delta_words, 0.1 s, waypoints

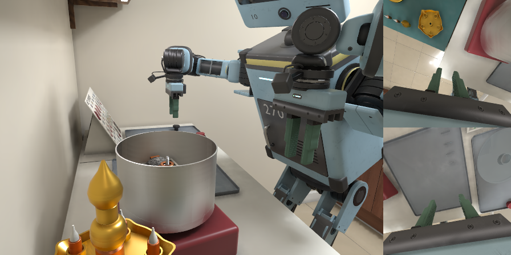R -65 250 1043, 0 100 -2, -26 2 97, 55. L 198 181 459, -1 100 0, -46 0 89, 27. Base. Camera 1261, 1 28 96, 100 -2 0

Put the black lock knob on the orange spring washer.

R left 3 down 25 away 87 cw 2 L right 0 tipaway 0 B500499500
